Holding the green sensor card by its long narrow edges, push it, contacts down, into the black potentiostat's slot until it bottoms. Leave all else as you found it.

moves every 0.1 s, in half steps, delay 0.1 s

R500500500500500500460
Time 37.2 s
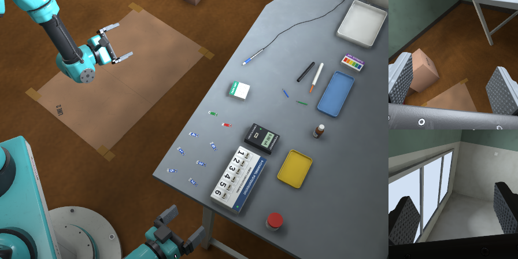C562 R495766321571513569431532564094 L438776482577516561539565434094

R502500516496496500460
R505502542488488499460
R510504569482478500460
R515508593476472501465
R514510603472470501500
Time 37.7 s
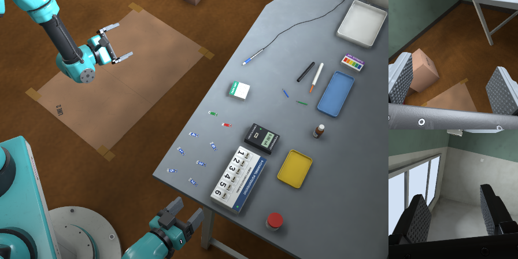C562 R497767333562521575424538552059 L438776482577516561539565434094

R515510607470468502500
R514512603472468501500
R516514601472470499500
R516516601472470499500
R513516597472470501500
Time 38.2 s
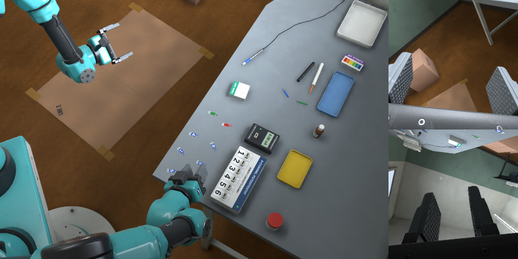C562 R502771365536545582413548512038 L438776482577516561539565434094

R513518589474470501500
R512516581476474501500
R513516575476476501500
R513518575476474499500
R511520573476474499500
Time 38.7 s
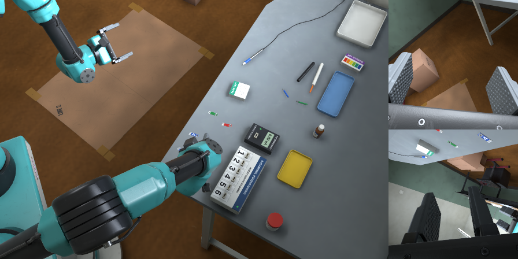C562 R505775387515563576414546478038 L438776482577516561539565434094

R510522571474474501500
R510524571474474501500
R508528572474472499500
R508530572472470499500
R508532564470468502500
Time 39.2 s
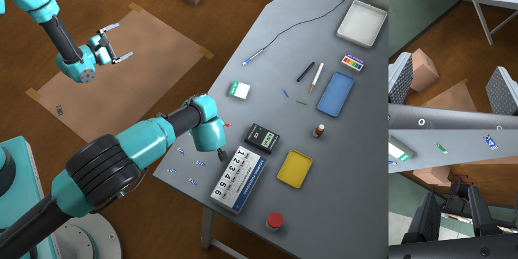C562 R508782407496580560425537446038 L438776482577516561539565434094

R509534559470468502500
R508534553472468499500
R506532548472470499500
R505534540472470501500
R504534534472468501500
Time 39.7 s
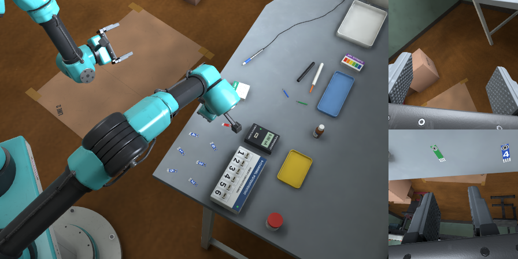C562 R510791422481593531446517418038 L438776482577516561539565434094

R503534524472468499500
R500534520476472499500
R500534514484482500500
R499530506492492501500
hold
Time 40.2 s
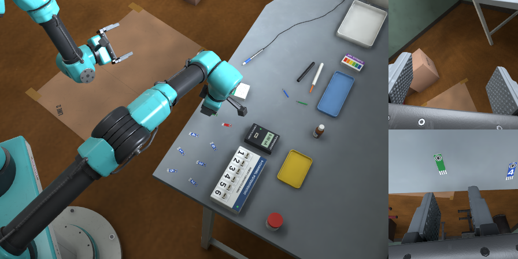C562 R511799426477597509464500407038 L438776482577516561539565434094

R500504500
hold
hold
R501510506500500500487
R501522510
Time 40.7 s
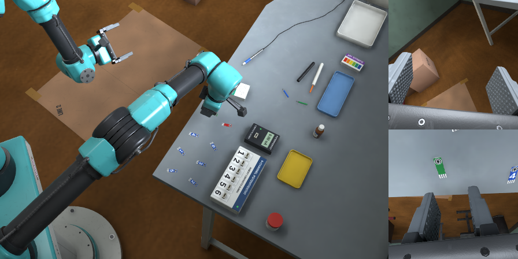C562 R511800427477597509464500407038 L438776482577516561539565434094

R499534512500502500500
R501536512500504500500
R501534510
R500524504
R500518502
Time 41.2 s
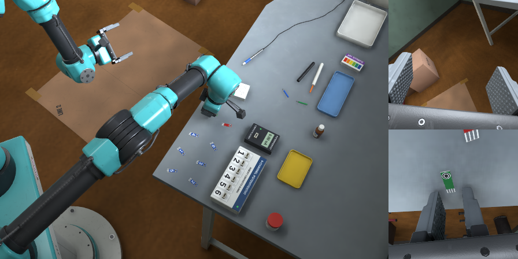C562 R511809430477597509463500407025 L438776482577516561539565434094

R500512500
hold
R500508500
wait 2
R500508500500500500483
hold
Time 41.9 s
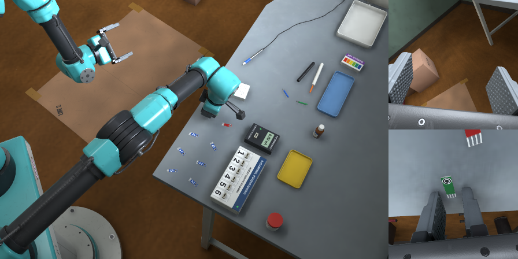C562 R511810430477597509463500407024 L438776482578516561539565434094

hold
hold
hold
hold
R498508498500494500497
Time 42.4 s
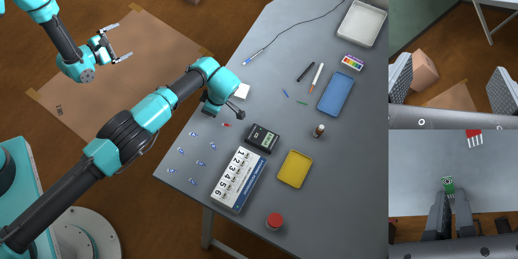C562 R511810430478597509463500407009 L438776482578516561539565434094

R498508496500482500500
R497508494500466502500
R497508492500450502500
R497508490500438500500
R499508488500434500500
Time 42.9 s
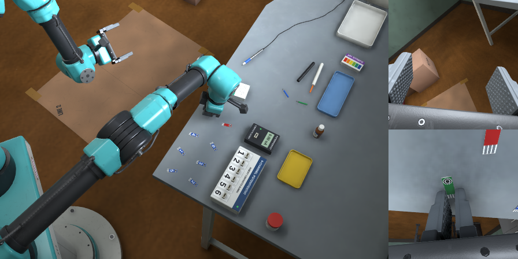C562 R511810428476597501499500400009 L438776482577516561539565434094

R499508490498434502500
R499508492498434502500
R500508496500434502500
R498508500500432502500
R491508505498432500500
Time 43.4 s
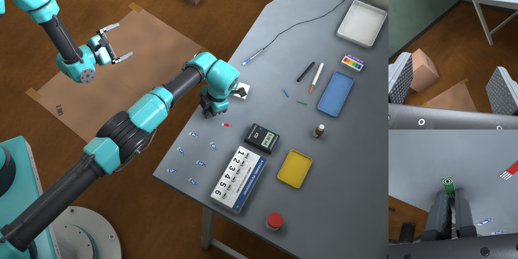C562 R511810426479597488553500415009 L438776482577516561539565434094

R485508510498432500500
R481508510500432502500
R479508511500434502500
R481508506498434500500
R484508504498434500500
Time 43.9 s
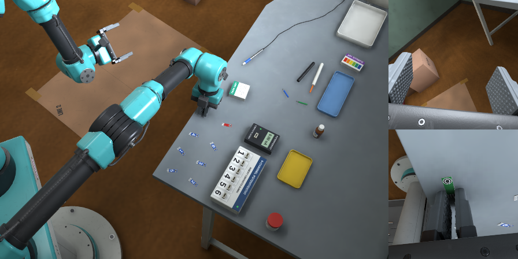C562 R507810429493597477595500468009 L438776482577516561539565434094

R488508501498432500500
R496508500500432500500
R502508500500434502500
R506508499498434502500
R506508503498432500500
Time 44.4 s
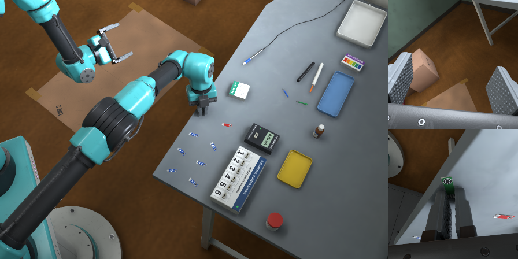C562 R506810430506597477597500525009 L438776482578516561539565434094

R506508503500434500500
R507508505500434500500
R507508505498434500500
R505508505498442500500
R504508504500458500500
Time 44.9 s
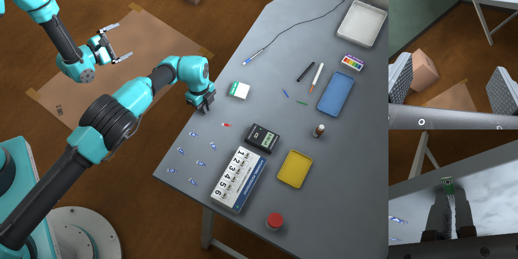C562 R509810431520597485561500580009 L438776482578516561539565434094

R502508502500476500500
hold
hold
R496508502
R492508503
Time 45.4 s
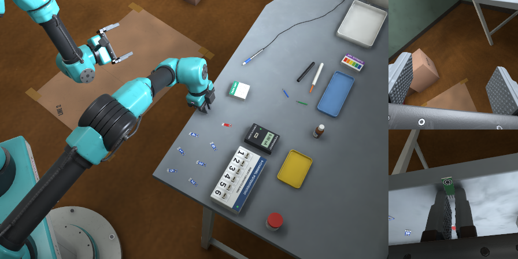C562 R509810432521597488552500586009 L438776482578516561539565434094

R492508503
R496508502498498500514
hold
R498508500500500500500
hold
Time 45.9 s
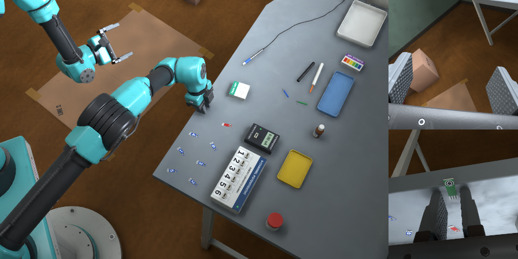C562 R508810432521597488551500586022 L438776482578516561539565434094

R500508502498500498500
R498502504495500491500
R496496504490500481500
R495492505485500476500
R493492505483500472500
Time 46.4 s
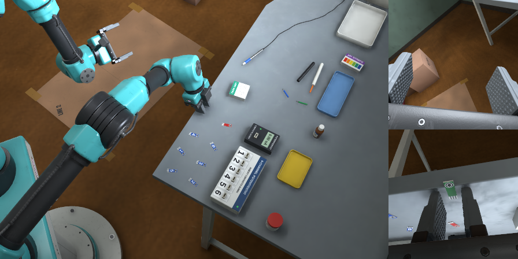C562 R507809433532593480551500586023 L438776482577516561539565434094

R493492505482500470500
R493494505482500470500 L500500500
R493496505485500472500
R493500505485500472500
R493502507483500472500
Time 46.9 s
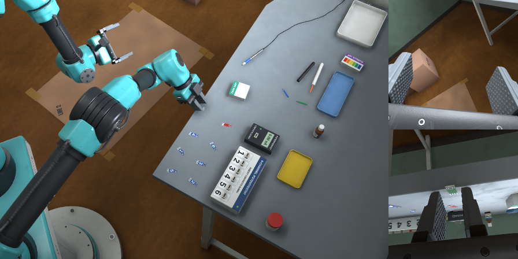C562 R505808434554578468551500586023 L438776482578516561539565434094

R493504505483500472500
R493506505482500470500
R494508503483500472500
R494508503487500477500
R496504502490500483500
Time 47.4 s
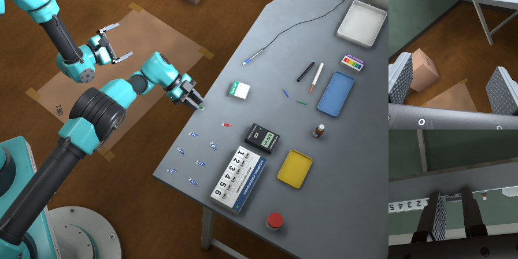C562 R503809435571555457552500586023 L438776482577516561539565434094

R498504502495500491500
R500502500
hold
hold
R500500500500500500484
hold
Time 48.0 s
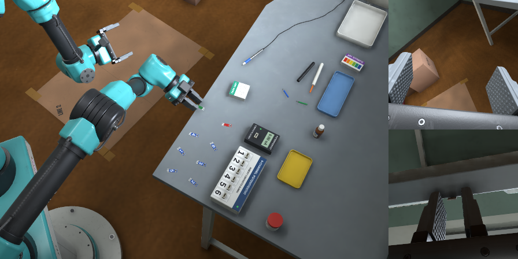C562 R503810435574550455552500586022 L438776482577516561539565434094

hold
hold
R500498500500502500500
R504484498506504497497
R506470497515510494497
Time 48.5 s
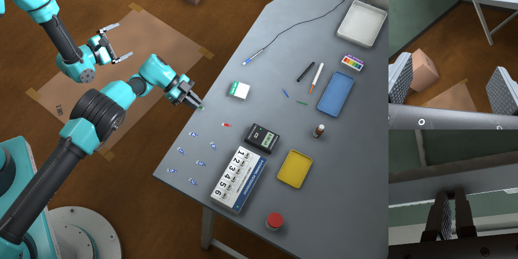C562 R503809435574550455552499585009 L438776482577516561539565434094

R511466495533520488497
R515470494546530484497
R519472492550536482497
R521474489550538482500
R526476485550538482500
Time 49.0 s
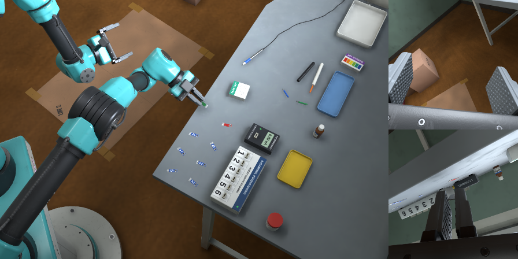C562 R507801434570556456568463563009 L438776482578516561539565434094

R528476485548538482500
R530480482546542484500
R532480480546542484500
R534482480546542482500
R534486478545542485500
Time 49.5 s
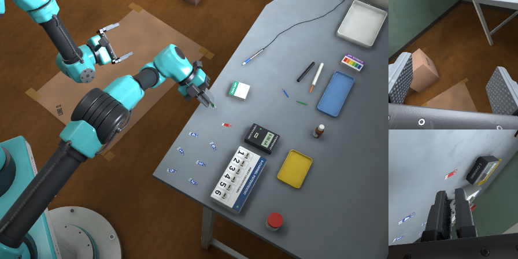C562 R515795429564565459574433509009 L438776482578516561539565434094

R533486476545544485500
R535486476543546485500
R537490473543546485500
R537490471542546483500
R535492472541546485500
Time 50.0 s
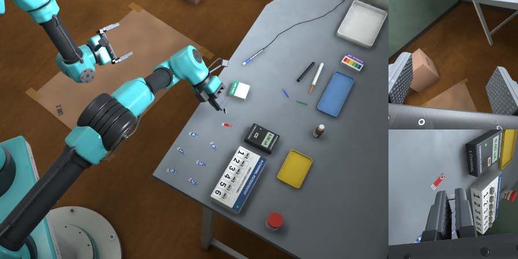C562 R525792422557573461554432451009 L438776482578516561539565434094

R537494471541548485500
R537494471541550485500
R537496471539550485500
R537498469539550487500
R533498472539550487500
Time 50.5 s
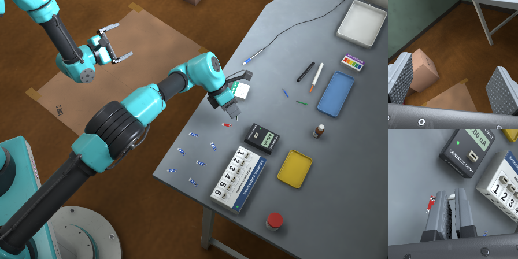C562 R535790414550579465512454412009 L438776482578516561539565434094

R533498470537552488500
R529502472537552488500
R527506475535550488500
R525504477533548490500
R520502482525538493500
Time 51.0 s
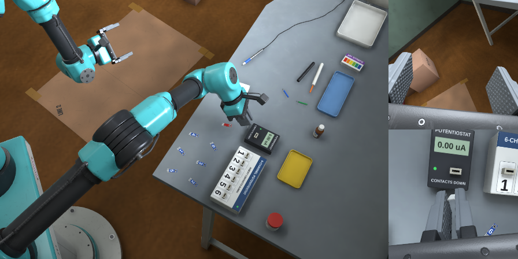C562 R543791407545585471467485407009 L438776482578516561539565434094

R512502486517526494500
R505502495508514497500
R502500498502504500500
hold
hold
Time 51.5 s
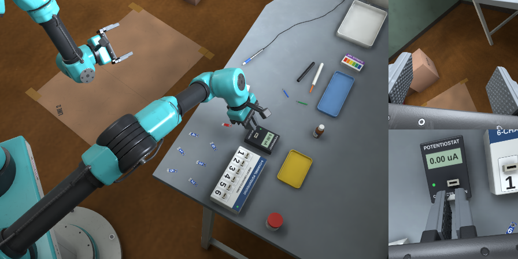C562 R546791404542587474447500415009 L438776482577516561539565434094

R506504497
R511506495
R515512492
R515514492
R509516493
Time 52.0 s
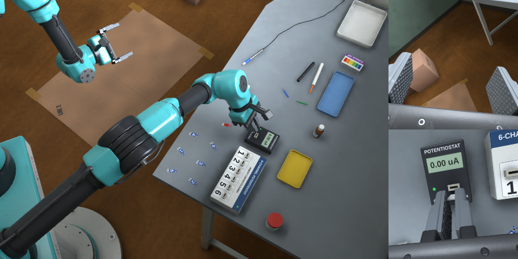C562 R548793402542587474448500415009 L438776482577516561539565434094

R504512498502498500500
hold
hold
hold
R500502500
R500504500
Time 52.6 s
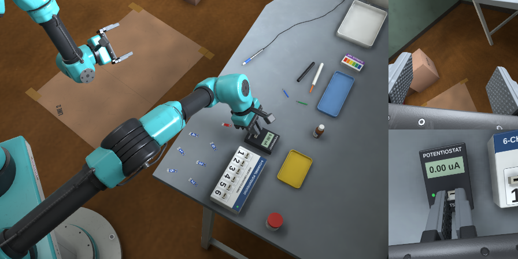C562 R549795402542587475448500414009 L438776482578516561539565434094

R502506500
R500506500
R500508500
R500510500
R500510500
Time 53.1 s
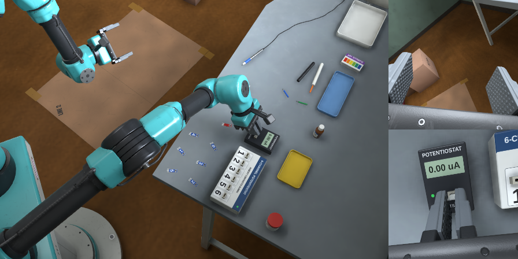C562 R549796402542587475448500414009 L438776482578516561539565434094

R500510500
R500510500
hold
R500506500500500500500
hold
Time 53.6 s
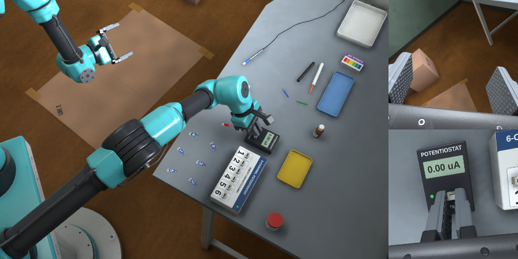C562 R549797402543587475448500414009 L438776482578516561539565434094

hold
R500500500500500500500
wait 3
R500500500500500500515
hold
hold
